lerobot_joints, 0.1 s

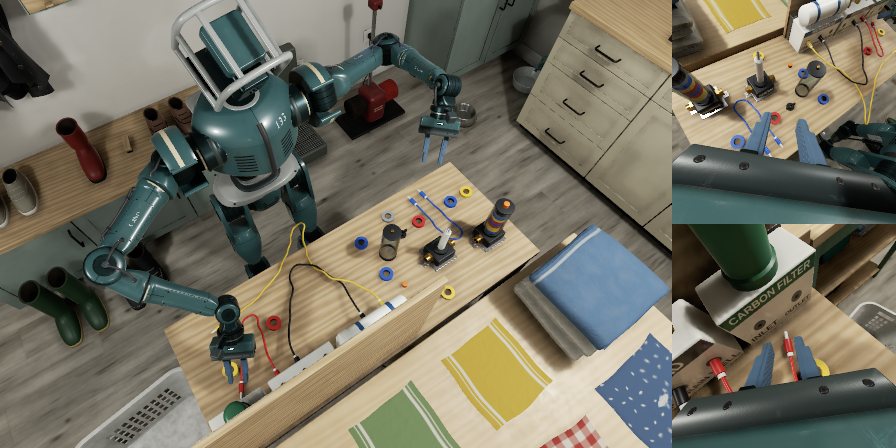R joints 92 58 -125 105 -149 60 107, 530 -372 63, 59 -34 -73, -50 -87 0, 29. L joints 113 107 -99 115 -66 72 -39, 366 414 265, 44 -47 -77, -72 -69 1, 35. Torso joints 488. Base. Camera 862 -261 1264, -42 27 -87, 57 82 -1
{"right_j1.pos": 92.0, "right_j2.pos": 57.7, "right_j3.pos": -125.0, "right_j4.pos": 105.3, "right_j5.pos": -148.9, "right_j6.pos": 60.2, "right_j7.pos": 107.0, "right_grip.pos": 27, "left_j1.pos": 112.6, "left_j2.pos": 107.5, "left_j3.pos": -99.2, "left_j4.pos": 114.7, "left_j5.pos": -66.0, "left_j6.pos": 72.5, "left_j7.pos": -39.0, "left_grip.pos": 32, "t1.pos": 488.3, "forward.pos": 0.0, "left.pos": 0.0, "turn_left.pos": 0.0}

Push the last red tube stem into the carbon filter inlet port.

{"right_j1.pos": 90.5, "right_j2.pos": 57.6, "right_j3.pos": -125.0, "right_j4.pos": 104.4, "right_j5.pos": -150.8, "right_j6.pos": 59.6, "right_j7.pos": 108.3, "right_grip.pos": 27, "left_j1.pos": 112.6, "left_j2.pos": 107.5, "left_j3.pos": -99.2, "left_j4.pos": 114.8, "left_j5.pos": -66.0, "left_j6.pos": 72.5, "left_j7.pos": -39.0, "left_grip.pos": 32, "t1.pos": 488.3, "forward.pos": 0.1, "left.pos": 0.0, "turn_left.pos": 0.0}
